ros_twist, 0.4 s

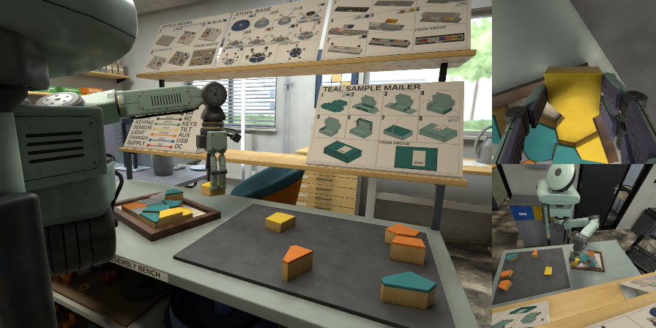R 678 55 113, 1 0 -100, -58 -81 0, 55. Base. Camera 11 -396 310, 87 45 -18, 46 -89 1

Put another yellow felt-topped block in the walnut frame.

twist: {linear: {x: -0.045, y: 0.159, z: -0.043}, angular: {x: 0.00, y: 0.01, z: 0.73}}
gripper: {position: 0.046}
cmd_vel: {linear: {x: 0.000, y: 0.000}, angular: {z: 0.000}}
